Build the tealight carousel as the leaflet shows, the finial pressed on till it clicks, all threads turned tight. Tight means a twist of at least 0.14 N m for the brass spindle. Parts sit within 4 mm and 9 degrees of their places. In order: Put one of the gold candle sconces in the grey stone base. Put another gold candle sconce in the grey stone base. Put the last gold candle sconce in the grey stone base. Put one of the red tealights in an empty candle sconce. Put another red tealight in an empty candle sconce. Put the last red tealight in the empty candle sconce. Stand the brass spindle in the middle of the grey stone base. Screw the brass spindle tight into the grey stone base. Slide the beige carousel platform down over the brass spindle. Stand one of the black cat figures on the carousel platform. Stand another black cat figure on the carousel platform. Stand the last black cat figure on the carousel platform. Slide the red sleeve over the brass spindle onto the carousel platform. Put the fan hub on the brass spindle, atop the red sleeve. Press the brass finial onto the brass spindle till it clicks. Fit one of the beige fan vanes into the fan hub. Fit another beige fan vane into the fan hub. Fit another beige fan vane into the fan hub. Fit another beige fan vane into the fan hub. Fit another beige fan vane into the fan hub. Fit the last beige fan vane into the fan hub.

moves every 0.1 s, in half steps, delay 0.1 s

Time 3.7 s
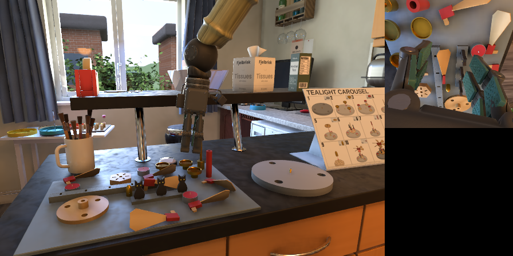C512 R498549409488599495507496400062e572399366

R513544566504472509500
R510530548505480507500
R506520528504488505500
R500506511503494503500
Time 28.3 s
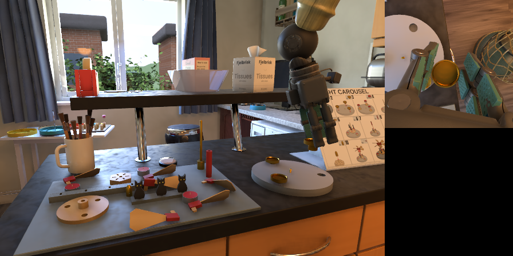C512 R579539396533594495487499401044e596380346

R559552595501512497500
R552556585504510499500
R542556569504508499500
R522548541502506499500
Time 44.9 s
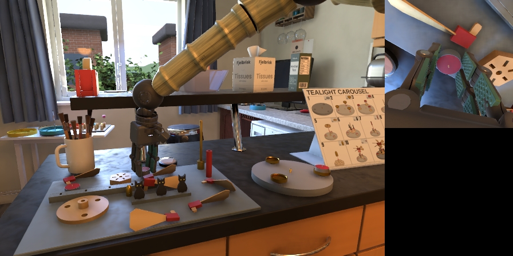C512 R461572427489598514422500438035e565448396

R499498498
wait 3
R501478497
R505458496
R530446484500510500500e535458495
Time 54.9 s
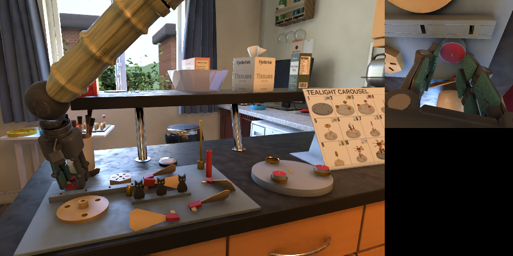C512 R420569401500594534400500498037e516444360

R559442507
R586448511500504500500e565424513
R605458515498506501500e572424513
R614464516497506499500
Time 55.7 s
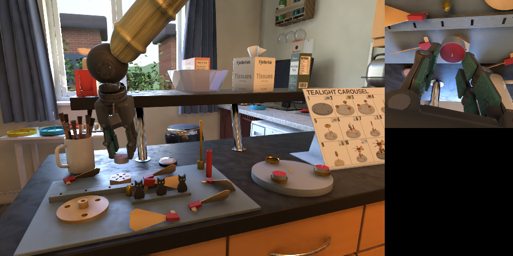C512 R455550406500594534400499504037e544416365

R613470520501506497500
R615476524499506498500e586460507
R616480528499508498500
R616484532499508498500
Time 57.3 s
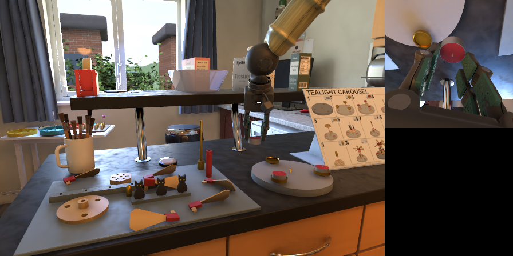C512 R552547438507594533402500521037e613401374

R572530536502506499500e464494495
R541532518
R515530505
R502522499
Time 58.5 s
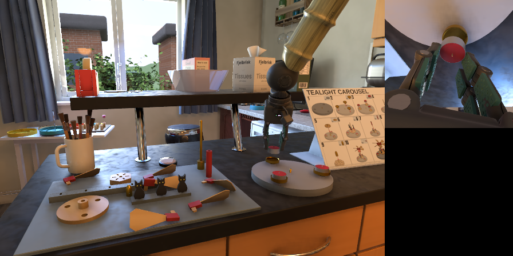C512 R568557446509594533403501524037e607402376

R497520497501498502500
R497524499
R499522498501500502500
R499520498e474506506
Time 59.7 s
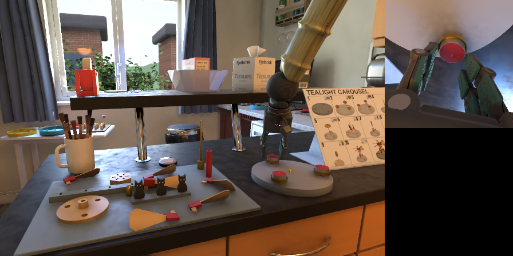C512 R567564446507594533403499524050e600405378

R500490500
R500472500
R491450493499504503500
R476430483496512506500
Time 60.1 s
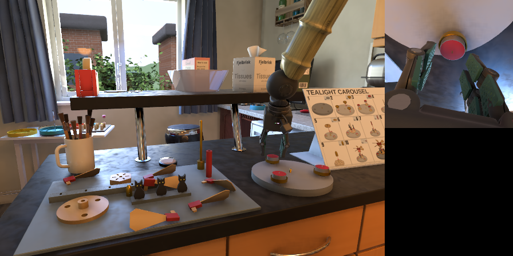C512 R567562446507594533403499524051e603404377

R455422473493524509500e544472474
R434422463490534513500e527476475
R420424460486540514500e515482479
R416426460484542513500e507486484
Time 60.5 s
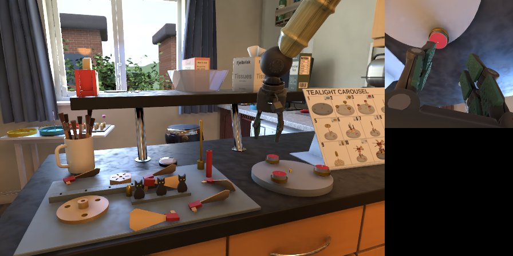C512 R558546441506596528408494539051e612398371

R410434469484544513500e489492494
R400444481484546513500e472502505
R392458497483546511500e453516516
R387476514482544509500e436528527
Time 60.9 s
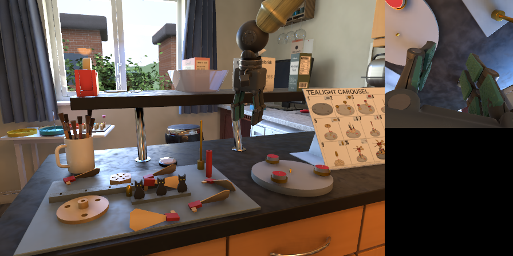C512 R539532435504599515427492568051e609396369

R394490524484540508500
R407498526488536507500e452548542
R429500521491528506500e473548541
R455500516493518505500e487538533
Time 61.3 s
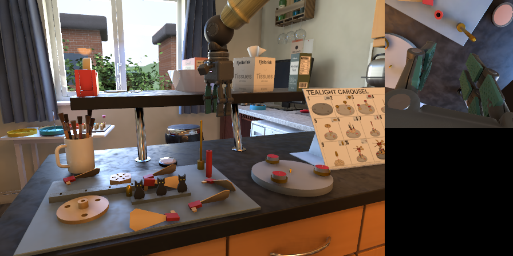C512 R516528439502600503451498587051e596404376

R475500508497510503500e498526522
hold
R497498499
R499498498500500500500
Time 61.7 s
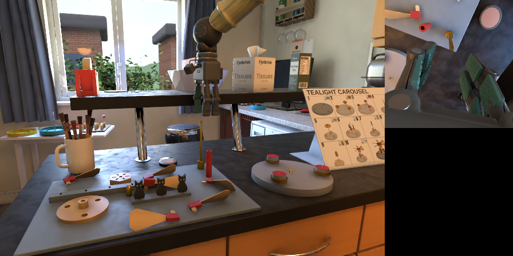C512 R510529441500600500459500591051e595409381

hold
hold
hold
R501512497500500500475
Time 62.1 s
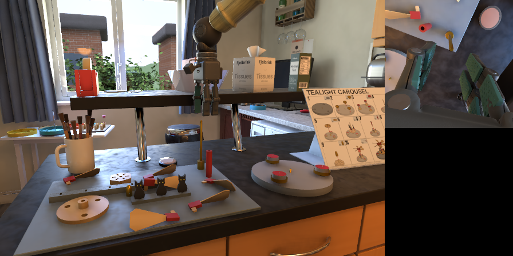C512 R509529441500600500459500591051e595409381

R499526496
R499540498
R499544498
R499540498e489514511
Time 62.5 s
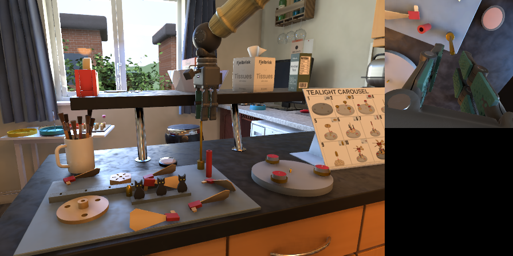C512 R509534441501600500459500591026e593412383

R499534498e488512507
R499526498e491510506
R499518498e495508504
R500508500e499502503
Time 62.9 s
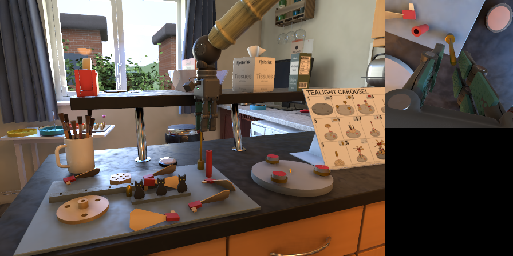C512 R509542441501600500459500591026e591415385

Re501500502
R499498498
R499498496501500502474
hold
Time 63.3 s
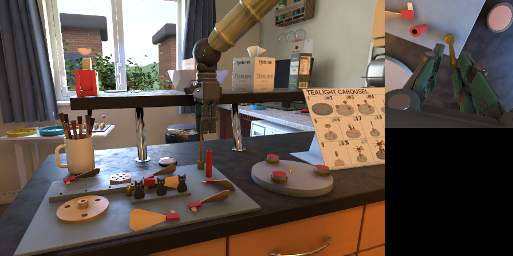C512 R509543441500600500459500591026e591415385

hold
hold
hold
hold
R502482499
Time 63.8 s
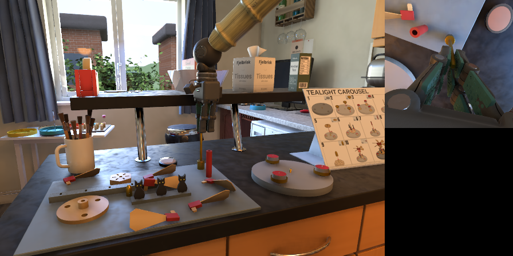C512 R509543441500600500459500591007e591415385

R506462498500498500500
R529452491500482500500e543480490
R557452486500460500500e576482492
R585462482500442500500e611494499
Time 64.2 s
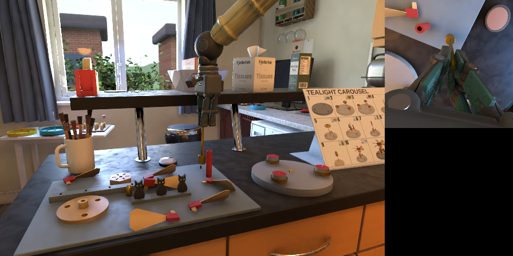C512 R512537441500600500454500589007e596412384

R605474478499430498500e634506503
R611484476499424498500e632508496
R605486478499424498500e597484473
R590486478499436498500e559468460
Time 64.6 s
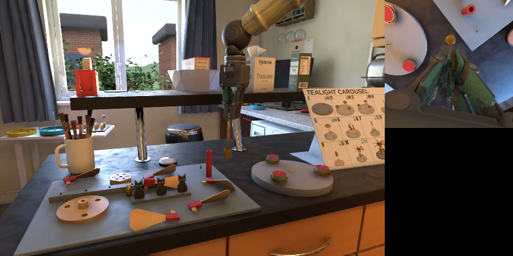C512 R533531436499600500417499556007e623412383

R573484478499446498500e518446448
R567486478501450497500e473424436
R567484478501450497500e450418427
R570484477502448499500e448428428
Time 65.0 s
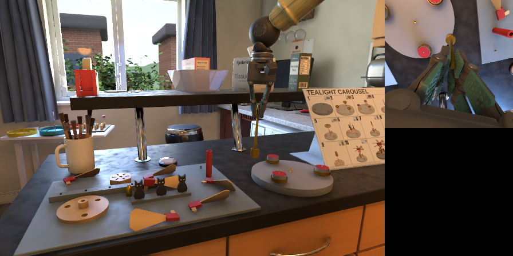C512 R549529434498600498402499520007e628400371

R574484480502448499500e456444438
R573492482502450499500e469464459
R567508489501454497500e480480478
R545526500499472498500e494500500
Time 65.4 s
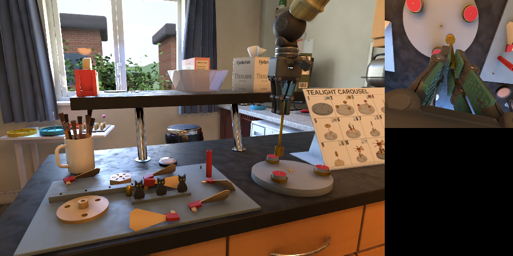C512 R566526428498600499403498477007e620386356

R518534508497490499500e505514517
R503524503
R496508495
hold
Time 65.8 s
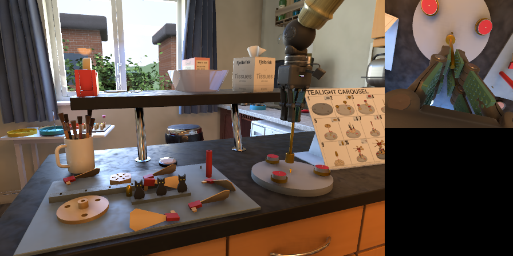C512 R573532429499600497407498465007e619388358

R496494489
hold
hold
hold
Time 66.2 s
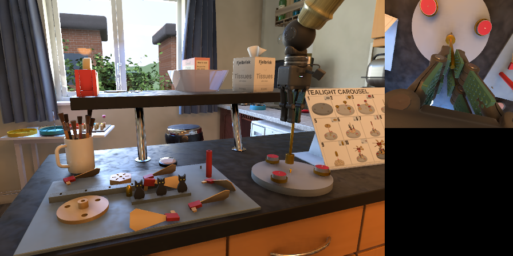C512 R572532428499600498406499465007e619387357

hold
R506506509
R503504507
R501500502
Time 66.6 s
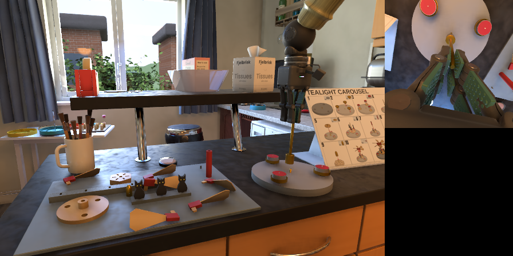C512 R573533429499600498406498465007e619388359

hold
hold
hold
hold
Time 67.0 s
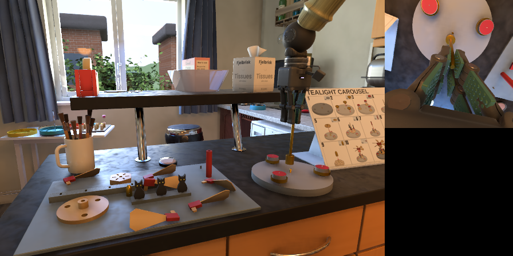C512 R573533429499600498406498465007e619388359

R501508491502500499500e506500500
R501512480e506498498
R499512481e504502500
R497512488502500499500e508508510
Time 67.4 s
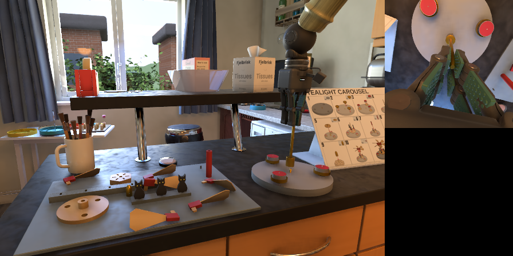C512 R573535427499600499406499465007e620388359

R498516494e512512515
R499518498e510512515
R502520499
hold
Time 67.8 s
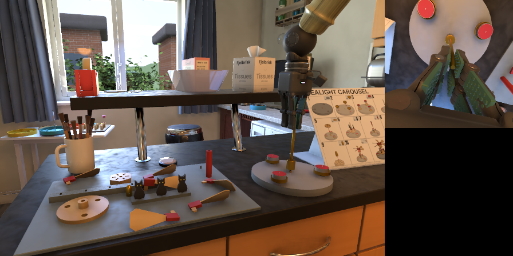C512 R572537426500600500407500464008e622390361

hold
hold
R504510499500524500500e494502502
R509510501500554500500e487498499
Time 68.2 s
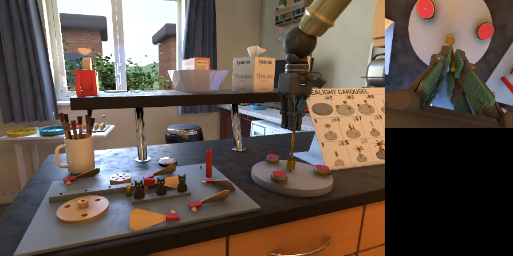C512 R572537426500600500406500465007e622391361

R511510500500580500500e455488490
R512510497498600501500e424480482
R511508496500606500500e418480478
R512506493500606500500e447486484
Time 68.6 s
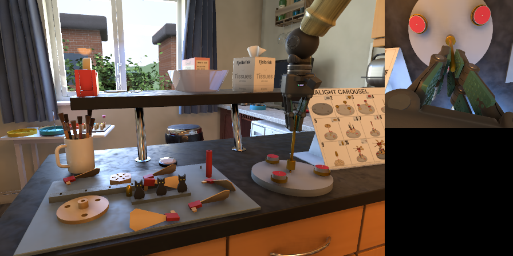C512 R575538426500600499402500519008e614388359

R512506491500606500500e480494493
R513506490500606500500e497496497
R508506488500604500500e499498496
R504504488500600500500e496498495
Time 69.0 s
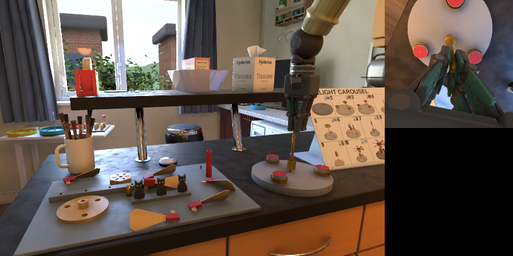C512 R577538424500600500446500584008e608386356

R501504487500600500500e494498496
R499504486498600501500e495498498
R497504488499600503500e495498498
R496504489500598500500e495498498
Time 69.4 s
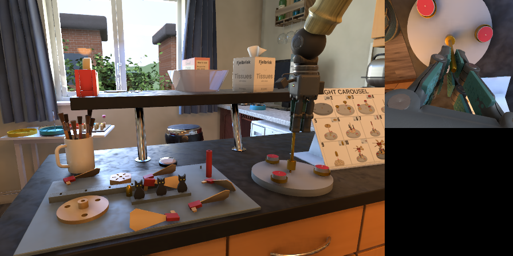C512 R577538422501600500518500598008e607385355

R492502490500598500500e495500498
R490498491500600500500e494498496
R490496491501600502500e497498497
R488496492501598502500e497498499
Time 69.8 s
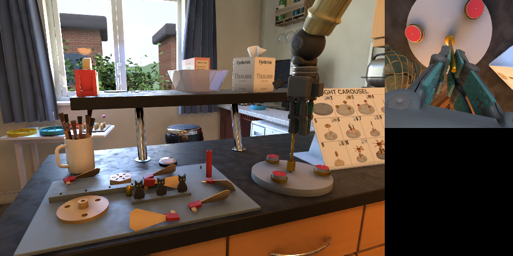C512 R576539420501600499581499559007e606384354

R487498494499598503500e498500501
R487500499498598501500e497502503
R487498501498600501500e498504505
R488498503501600502500e500502504
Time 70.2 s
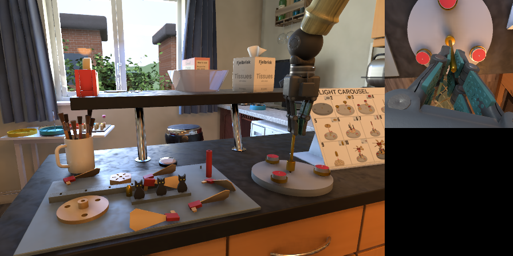C512 R573539419501600499599499488007e605384354

R489498504501598502500e500504504
R492498507500598500500e498506505
R493498509500600500500e498506507
R494498511501600502500e500504506
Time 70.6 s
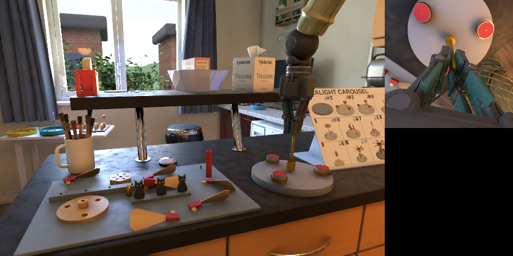C512 R571539420500600499564499424007e605385355

R495498510501602502500e500504506
R499498509500602500500e500506506
R502498510500604500500e502504506
R503498512501600502500e502504506
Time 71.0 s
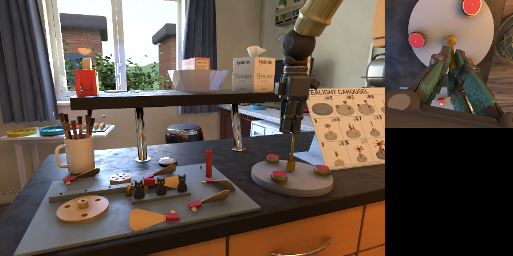C512 R570539423500600499493499400007e605386357

R504498509501584502500e501504504
R504498505500564500500e501504504
R503498501500536500500
R502498499500512500500
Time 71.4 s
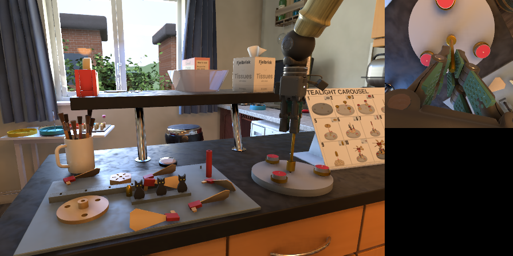C512 R571539425500600500435500424007e605387358

hold
hold
R499498498
hold
R499496496
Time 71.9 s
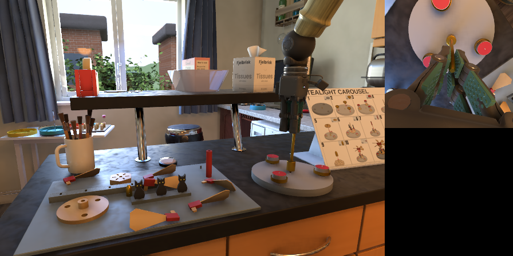C512 R571539425500600500431500428007e605387358

R497494493
R496494491500502500500
hold
R497496499498500501500
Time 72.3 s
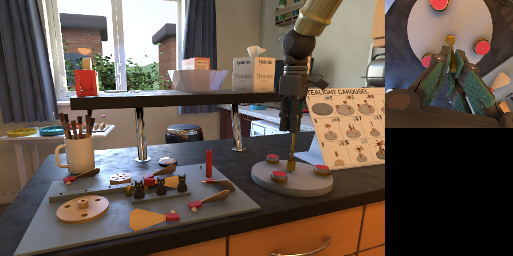C512 R571539424500600500430500428007e605386357

hold
hold
R501500497500500500514
hold
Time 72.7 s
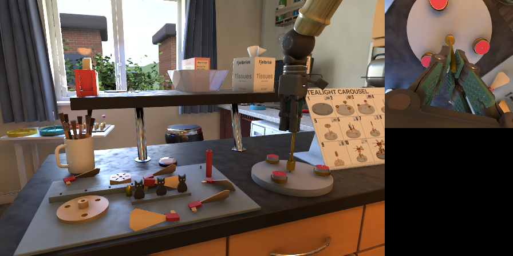C512 R571538424500600499430499428007e605386357

hold
R499498498
R499498498500498500500
R497498497500480500500
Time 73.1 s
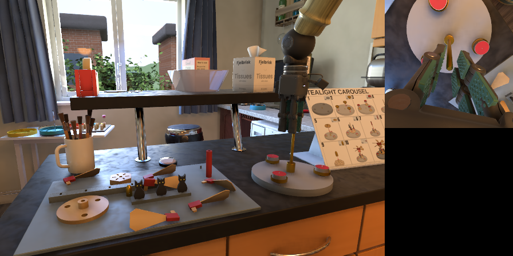C512 R571538424500600499431499428022e605386357

R495500493502454499500
R496500491502424499500
R496498489500402500500
R497498488500394500500e568518514
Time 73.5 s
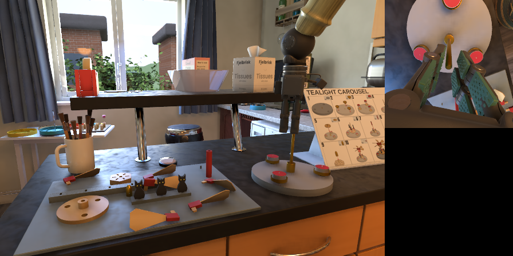C512 R570538423500600499467499405022e612387358

R499500486502396499500e529506502
R500500485502400499500e502496495
R502498484502402499500e494492491
R506496487502402499500e493492492
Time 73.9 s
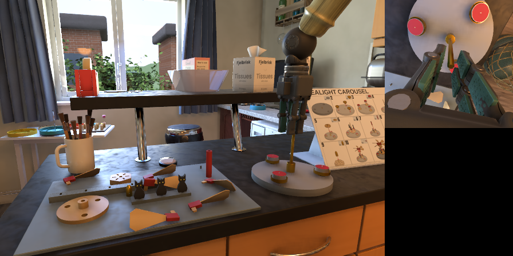C512 R570539420500600499544499410022e621389360

R509498490499402498500e493494492
R510500494499404498500e494494491
R509500494500404500500e494494491
R510498494502402499500e495494493
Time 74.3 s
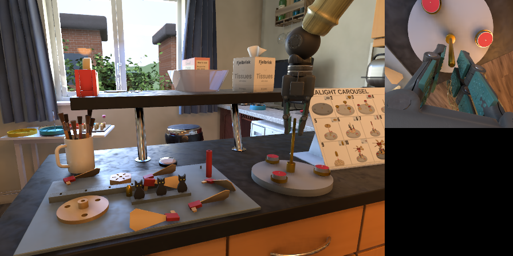C512 R572538418500600499593499463022e620388358

R513498495502402499500e496496495
R513498499502404499500e497498497
R510500505502404499500e499500498
R509500507499402498500e497500499
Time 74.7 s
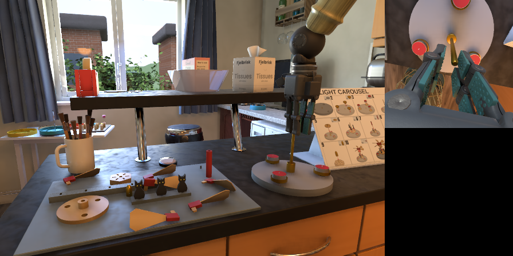C512 R575538418501600500594500535022e619386357

R509498507499402498500e498500501
R507498508502404499500e501500502
R506500509502404499500e501502504
R504500509502402499500e501504504
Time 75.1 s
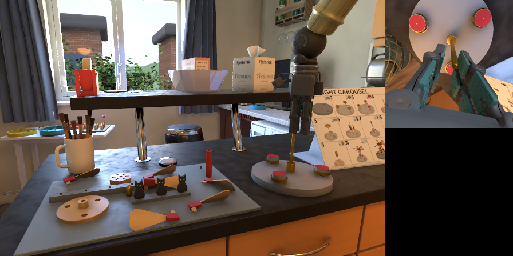C512 R577538420501600500546500589022e619387357

R502500510500400500500e502504506
R498498511500398500500e503506507
R496498512502398499500e505506507
R495498510501398497500e505506507
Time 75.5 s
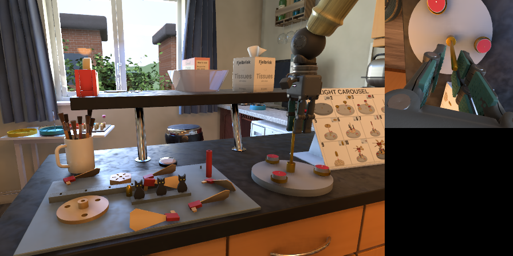C512 R577538422500600500481500598022e620388358

R492498507501396497500e504506509
R490500506502400499500e503506507
R491500506502418499500e502506506
R494498502500442500478e501504504
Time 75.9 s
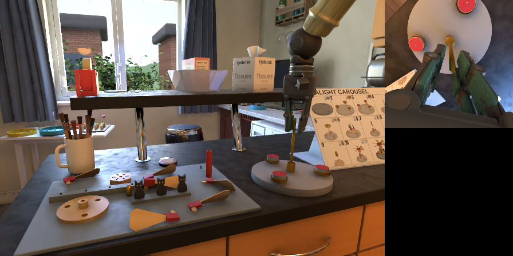C512 R575538425500600500414500550022e621389360

R496498500500472500500
hold
R499500498500500500500
R501500497500510500500
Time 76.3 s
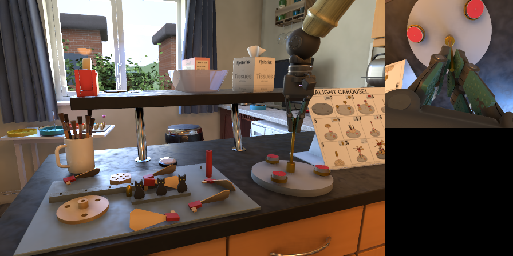C512 R574538425500600500406500533007e621389360

R505500496500534500500
R507500495500562500500e450484483
R509500490500588500500e424478476
R510500487500604500500e433480477
